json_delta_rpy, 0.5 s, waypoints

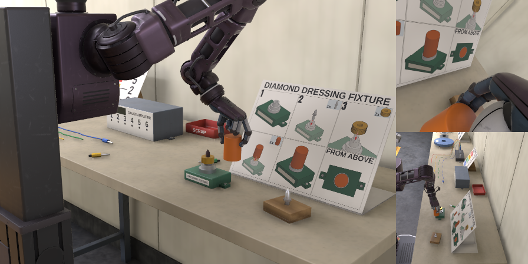R 388 -179 997, 0 0 -100, 42 -91 0, 38, tips 13 12 105, 21 63 105, 5 63 105, -9 36 47, -18 35 43. Base. Camera -509 -935 1322, 69 68 -25, 70 -71 0

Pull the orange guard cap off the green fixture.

{"arm": {"position": {"x": -2.9, "y": -14.0, "z": -86.0}, "rotation": {"roll": -0.4, "pitch": 0.0, "yaw": -19.2}, "grip": 0.28, "thumb": {"thumb_x": 2.1, "thumb_y": 30.1, "thumb_z": -8.5}, "index": {"index_x": -2.7, "index_y": -15.1, "index_z": -3.9}, "middle": {"middle_x": -0.8, "middle_y": -15.5, "middle_z": -5.0}, "ring": {"ring_x": -0.1, "ring_y": 0.2, "ring_z": -0.4}, "little": {"little_x": 0.4, "little_y": -0.4, "little_z": 0.1}}, "base": {"forward": 0.2, "left": -0.1, "turn_left": 0.0}}
